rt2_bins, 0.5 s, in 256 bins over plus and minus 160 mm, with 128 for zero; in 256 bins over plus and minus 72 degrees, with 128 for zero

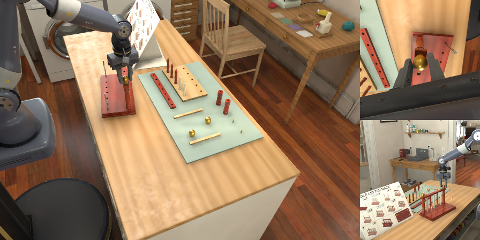R 489 53 183, -1 -1 -100, -99 -17 1, 31. Base. Camera 288 -871 891, 31 63 -71, 91 -40 4

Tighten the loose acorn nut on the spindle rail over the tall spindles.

0 128 128 128 128 128 234 184 128 128 128
